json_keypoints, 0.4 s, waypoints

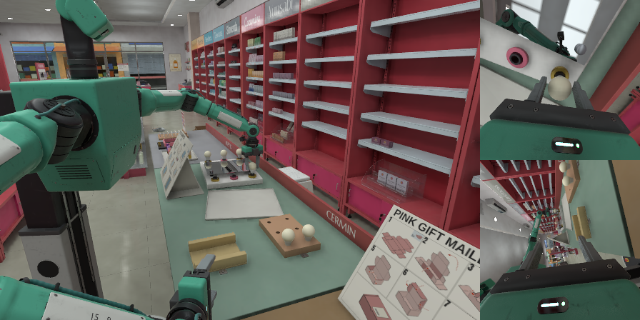R 412 -350 183, 22 96 -16, 0 -16 -99, 74. L 580 635 92, -1 -1 -100, 91 42 -1, 54. Base. Camera 465 -875 618, 3 95 -30, 100 -4 -2
{"right": {"points": [386.3, -465.3, 202.1, 412.0, -341.9, 229.4, 412.5, -357.4, 136.5]}, "left": {"points": [580.3, 636.5, 212.4, 613.0, 650.9, 92.0, 546.1, 620.0, 92.7]}, "base": [0.0, 0.0, 0.000]}

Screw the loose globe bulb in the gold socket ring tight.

{"right": {"points": [386.7, -465.1, 201.9, 412.4, -341.8, 229.3, 412.8, -357.2, 136.4]}, "left": {"points": [580.4, 636.7, 212.0, 606.9, 656.5, 91.6, 552.6, 614.4, 92.4]}, "base": [0.1, -0.1, 0.000]}
